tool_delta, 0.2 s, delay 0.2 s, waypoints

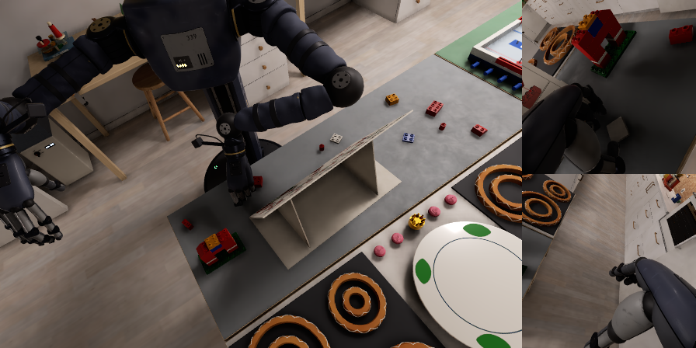R -504 462 263, 0 100 0, 29 0 -96, 96, tips 15 -12 123, 21 106 124, 4 106 125, -13 107 122, -28 104 102. L -199 775 445, 0 100 0, -5 0 100, 26, tips 16 -18 106, 16 -75 107, 6 -44 74, -10 -40 66, -21 -39 60. Base. Camera 796, -15 83 54, 98 17 0

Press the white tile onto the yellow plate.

R500500500 L501500513500500500500t500500500i500500500m500500499r500501500l500499499 B500500500
